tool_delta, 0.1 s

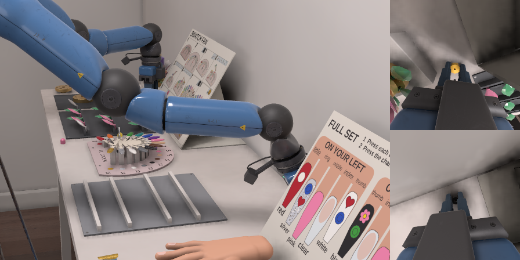R 255 579 1239, 42 91 4, 10 0 -99, 16. L -141 581 2143, 0 100 0, -34 0 -94, 22. Base. Camera 594, 0 31 95, 100 -1 0

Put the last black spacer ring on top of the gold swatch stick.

R508500482500500500484 L500500480500500500478 B500500500
